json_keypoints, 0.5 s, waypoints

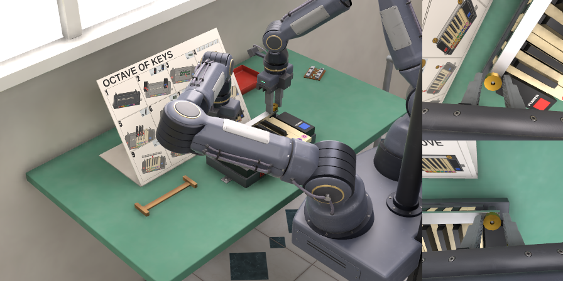R 464 -77 80, 0 0 -100, 8 -100 0, 31. L 465 147 79, 0 0 -100, -91 -41 0, 31. Base. Camera -578 1160 1132, 59 -56 -59, -70 -72 -2
{"right": {"points": [463.5, -77.0, 199.6, 461.7, -52.0, 79.5, 465.7, -102.9, 79.7]}, "left": {"points": [465.7, 147.1, 198.8, 442.1, 136.7, 78.9, 488.6, 157.7, 78.8]}, "base": [0.0, 0.0, 0.000]}

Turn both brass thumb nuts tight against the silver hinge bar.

{"right": {"points": [464.3, -77.3, 199.4, 441.0, -68.4, 79.3, 488.6, -86.8, 79.5]}, "left": {"points": [465.6, 147.7, 199.4, 464.7, 122.1, 79.4, 465.7, 173.1, 79.4]}}
